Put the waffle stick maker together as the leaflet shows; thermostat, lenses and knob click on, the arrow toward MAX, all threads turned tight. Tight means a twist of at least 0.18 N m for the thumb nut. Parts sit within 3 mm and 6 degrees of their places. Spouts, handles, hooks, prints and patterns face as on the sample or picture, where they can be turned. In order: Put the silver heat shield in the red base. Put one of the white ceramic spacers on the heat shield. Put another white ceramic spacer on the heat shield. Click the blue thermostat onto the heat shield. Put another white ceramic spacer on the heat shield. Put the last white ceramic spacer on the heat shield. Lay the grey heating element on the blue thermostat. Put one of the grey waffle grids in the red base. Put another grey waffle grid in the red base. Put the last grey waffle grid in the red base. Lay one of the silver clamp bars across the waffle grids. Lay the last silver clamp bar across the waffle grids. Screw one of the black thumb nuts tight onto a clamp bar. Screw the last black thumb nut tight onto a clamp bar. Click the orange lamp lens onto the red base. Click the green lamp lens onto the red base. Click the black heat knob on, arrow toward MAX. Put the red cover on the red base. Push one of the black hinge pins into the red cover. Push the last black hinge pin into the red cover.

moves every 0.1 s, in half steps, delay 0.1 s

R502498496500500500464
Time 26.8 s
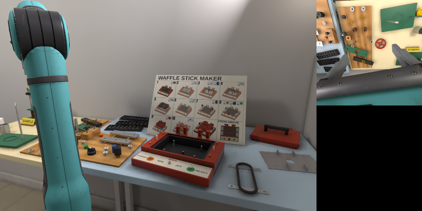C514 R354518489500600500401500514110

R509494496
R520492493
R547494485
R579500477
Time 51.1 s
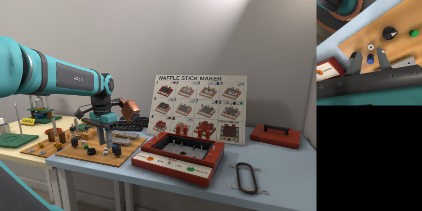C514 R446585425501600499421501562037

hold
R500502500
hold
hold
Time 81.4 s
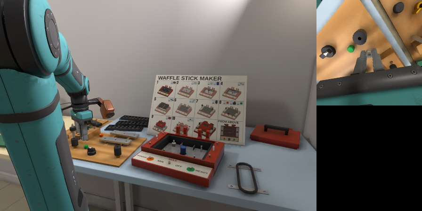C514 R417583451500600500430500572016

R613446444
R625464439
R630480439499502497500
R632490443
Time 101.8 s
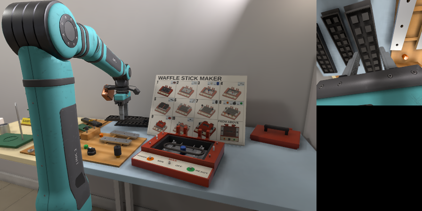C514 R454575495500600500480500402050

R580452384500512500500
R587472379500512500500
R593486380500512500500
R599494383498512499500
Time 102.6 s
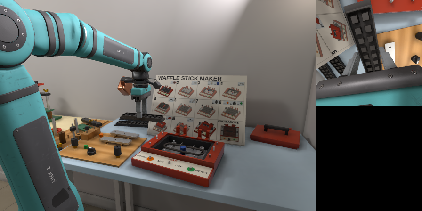C514 R484565458499600501466500406050

R628498413498514499500
R631500419498514499500
R635506426499512497500
R634514430499512497500
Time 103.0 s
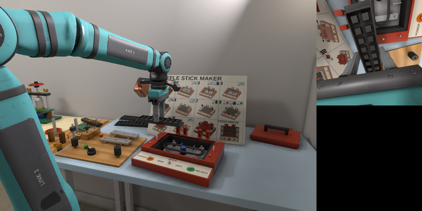C514 R504565445499600500459500409050

R627528440499512497500
R611542447498510499500
R578548463498508499500
R545546477
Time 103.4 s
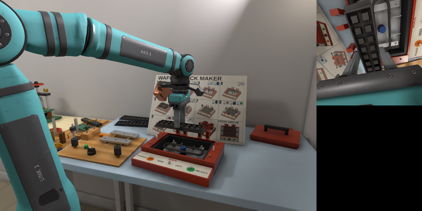C514 R523570436499600500454500411050

R517530489
hold
hold
hold
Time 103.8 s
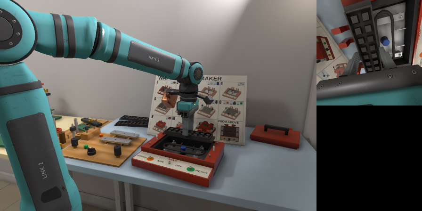C514 R527575434500600500452500412050

hold
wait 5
R496500500
R496504500
R496508500
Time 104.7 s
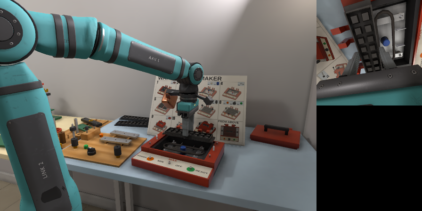C514 R527576434500600500452500412050

R498510499501500498500
R498512499
R498512499
R498510499
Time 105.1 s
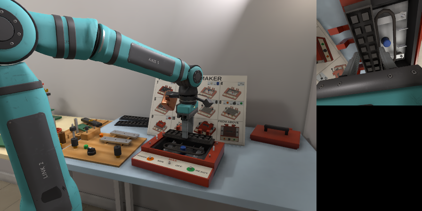C514 R527578434500600500452500412050

R498510499
R499510497
hold
R499504497
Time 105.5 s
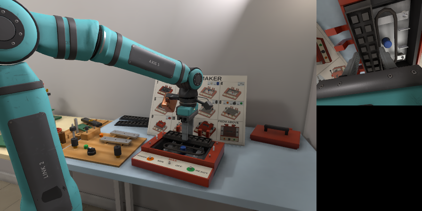C514 R527580434500600500452500412050

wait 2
R498500499
R498494499
R498490499
R498486499
R499486497
hold
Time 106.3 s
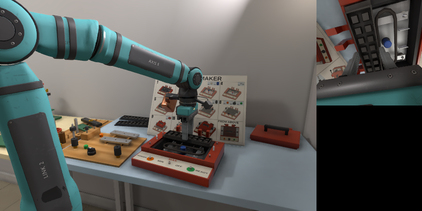C514 R527579434500600500452500412050

hold
R498494499
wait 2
R498496499
R498498499499500497500
R499502497498500495500
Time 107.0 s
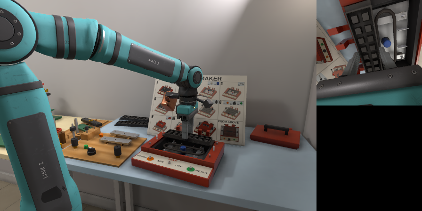C514 R527578434500600500452500412050

R499506497
R499508497
R498508499
R498506499
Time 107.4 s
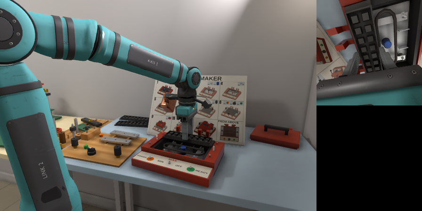C514 R527580434503600499452501412050

hold
hold
R499500497500500500510
R499500497500500500507
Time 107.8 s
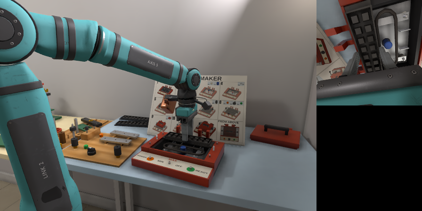C514 R527580434503600499452500412050

hold
R498498499
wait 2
R498484499
R494470503
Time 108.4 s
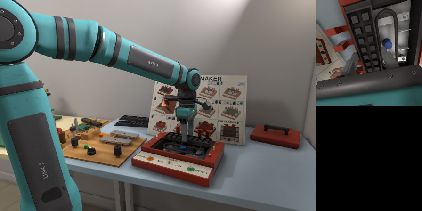C514 R527580434503600499452500412057

R472450517500498500500
R447438535502494501500
R416440557502492501500
R394452572502490501500
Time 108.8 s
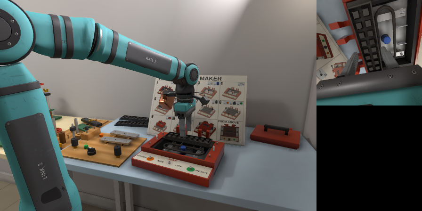C514 R522573437502600499454500411057

R383470584500490500500
R381484592500490500513
R381492596501490503500
R382496602501490503500
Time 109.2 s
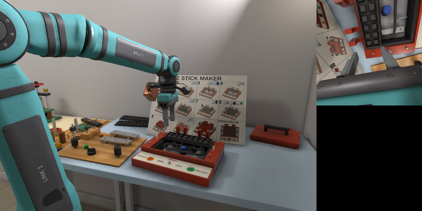C514 R505569451503600499459500409069

R388498607503490504500
R393498612501488503500
R400500619503490504500
R406498622501490503500
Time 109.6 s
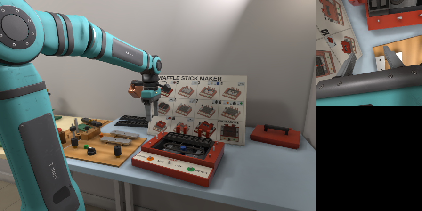C514 R487568468502600499464500407070

R412500627501490503500
R419500631501490503500
R424508634503488504500
R430516635503490504500
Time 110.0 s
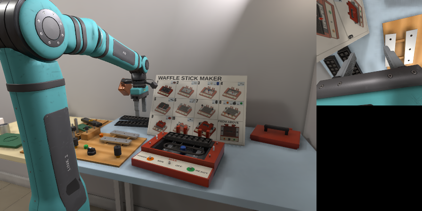C514 R473568488501600499469499405070

R436534634502490501500
R442552626502490501500
R455576603502490501500
R467592576501490503500
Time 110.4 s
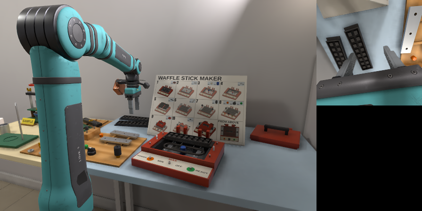C514 R463574509501600499475500403070

R480584544
R490566522
R496538507502498501500
hold
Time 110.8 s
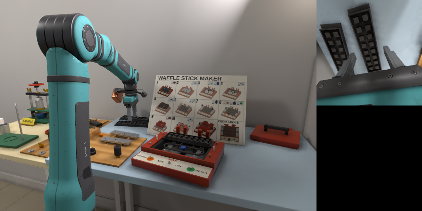C514 R460587516500600499478499402070

hold
hold
hold
hold
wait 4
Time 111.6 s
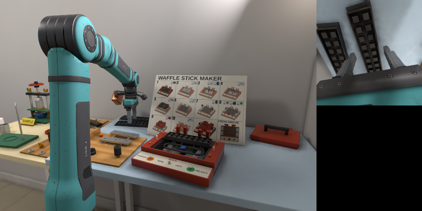C514 R460588517500600500478500402070

R499502497
R499510497
R499516497
R499516497
R499510497
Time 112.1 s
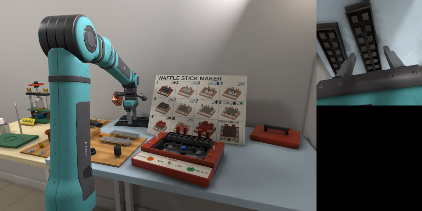C514 R460591516500600500478500402070

R499504497
hold
R501500498500500500460
R501498498500500500460
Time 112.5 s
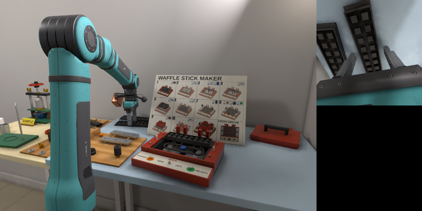C514 R460591516500600500478500402062

R501498498500500500464
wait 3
R499486497
R499470497
R499440490500502500500
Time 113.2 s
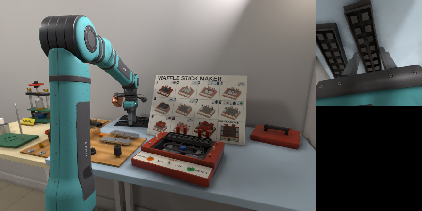C514 R460591516500600500478500402050

R497412480500504500500
R495394459500506500500
R493392434500508500500
R490404406500508500500
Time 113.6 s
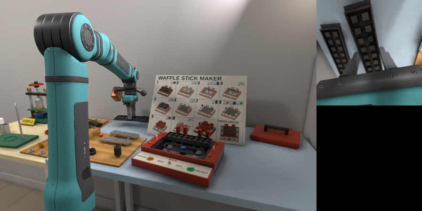C514 R460579513500600500476500403050

R490422385500508500500
R492444370500508500500
R494462362500508500500
R498476358500508500500
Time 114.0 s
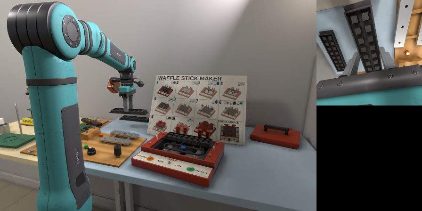C514 R458567495500600500472500404050

R504486356500508500500
R513494356500508500500
R522496357500508500500
R533496361500508500500
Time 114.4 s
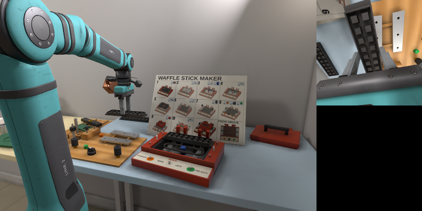C514 R459565472499600500468500405050

R543496364498508499500
R556496369498508499500
R569498374498508499500
R582496381500508500500
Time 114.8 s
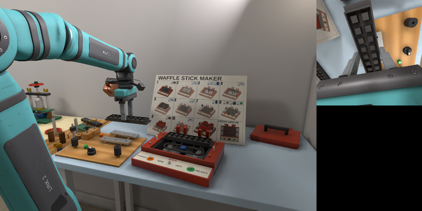C514 R466565451499600500464500407050

R591496388500508500500
R601496396499508497500
R608496404499508497500
R614500410499508497500
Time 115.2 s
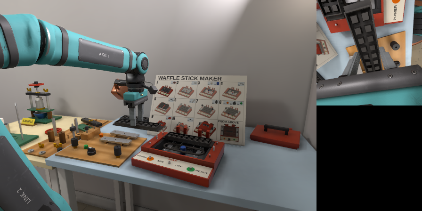C514 R480565433499600501460500408050

R618502414498508499500
R622508419498508499500
R622516423498508499500
R613528432498508499500
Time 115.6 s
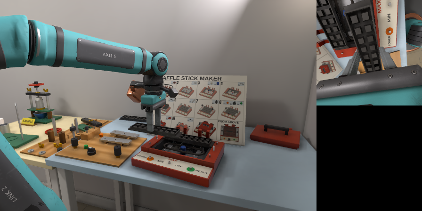C514 R499566420499600501456500410050

R598540442498508499500
R570544461
R540540477
R516526491499502497500
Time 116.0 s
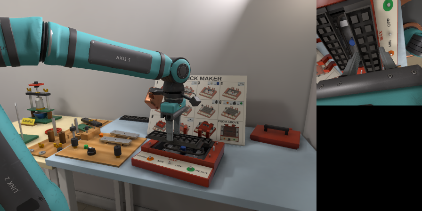C514 R513572412499600501452500412050

R506510497
hold
R501498498500500500500
hold
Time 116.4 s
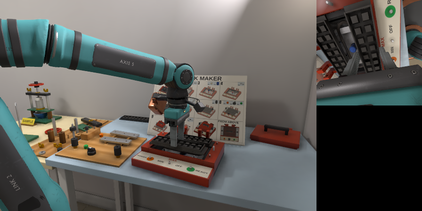C514 R515575411500600500452500412050

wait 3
R499500497
R499506497
R498510499
R498512499
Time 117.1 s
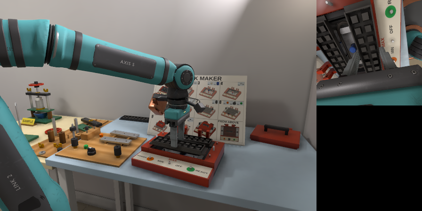C514 R515576411499600500452500412050

R498512499
R501512498
R501510498
R501510498
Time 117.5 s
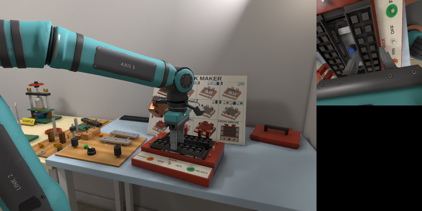C514 R514578411499600500452500412050

R499510497
hold
hold
hold
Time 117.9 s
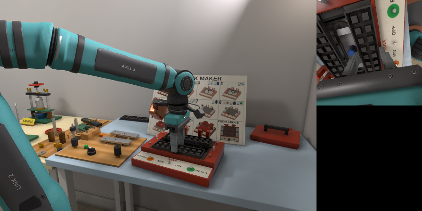C514 R515580411500600500452500412050

hold
hold
R499496497
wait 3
R498498499500500500510
R498498499500500500507
hold
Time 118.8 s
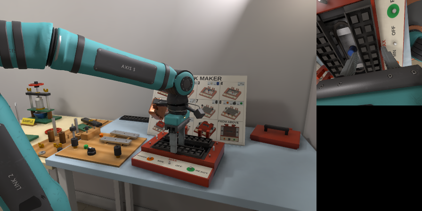C514 R514580411500600500452500412057

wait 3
R500486500
R496472503
R483452523
R465440547500498500500
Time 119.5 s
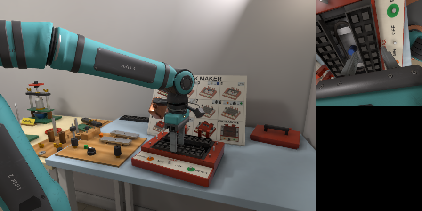C514 R514578411499600500452500412057

R445442579
R429454600500496500500
R421470614
R417482621502496501513
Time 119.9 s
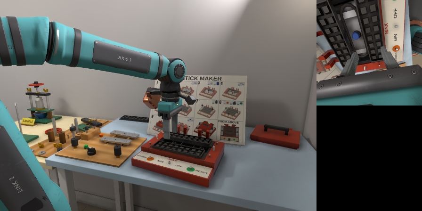C514 R506570424500600499453499412057

R417490626502496501500
R420496629502496501500
R421498630502496501500
R425498632
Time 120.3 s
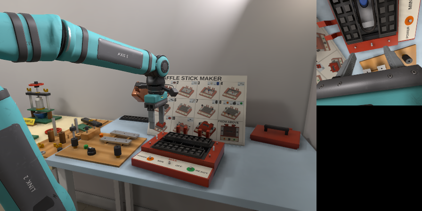C514 R493568444500600499455499411070

R428500634502496501500
R430500635
R436500636502496501500
R440498638502496501500
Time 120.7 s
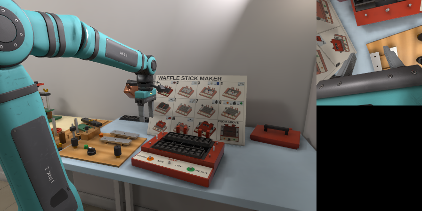C514 R482568465501600499456499410070

R445498641
R449500643502496501500
R452500645
R457500645502496501500
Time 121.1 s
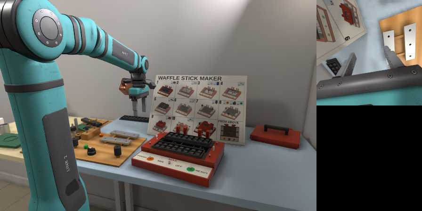C514 R474568487500600499458500409070

R458500646502496501500
R463502646502496501500
R466508645502496501500
R470516646502496501500
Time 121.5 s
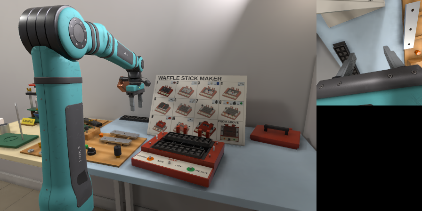C514 R467568511500600499460500408070

R473534640
R476552631502496501500
R480576603
R486590575
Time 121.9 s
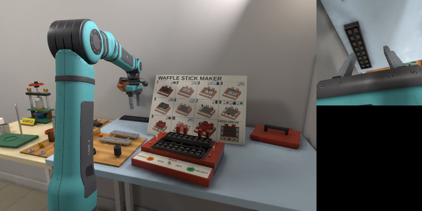C514 R463574533500600500462500408070

R491582541502498501500
R501498498
R498504504496500500500
R499500502
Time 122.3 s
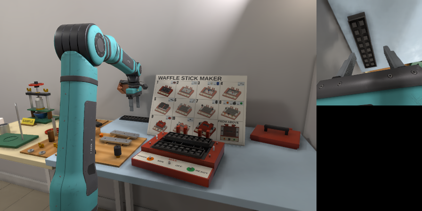C514 R462577536500600501463500407070

hold
hold
R495506497500500500533
R489514496
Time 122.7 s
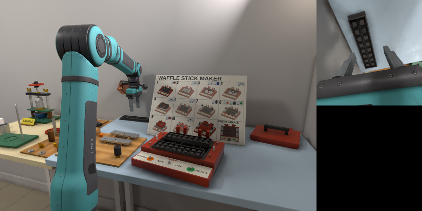C514 R462577536500600500463499407070

R485524494501500498500
R485530494
R489536494
R495540497
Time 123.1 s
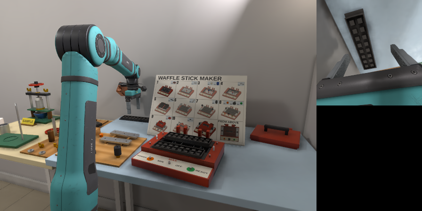C514 R460581535500600500463500407103

R498538499
R499532497
R499520497
R499510497
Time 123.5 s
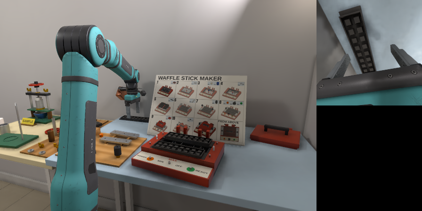C514 R460587535500600500463500407103

hold
hold
hold
R498504499
R498510499
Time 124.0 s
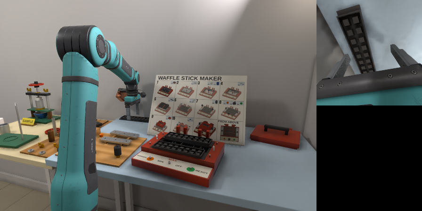C514 R460588535500600500463500407103

R498516499
R499516497
hold
hold
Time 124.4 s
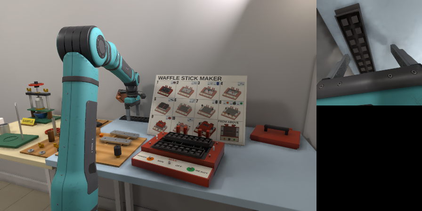C514 R459591535500600500463500407103

R501500498
R501498498500500500460
R501498498500500500460
R499498497500500500460
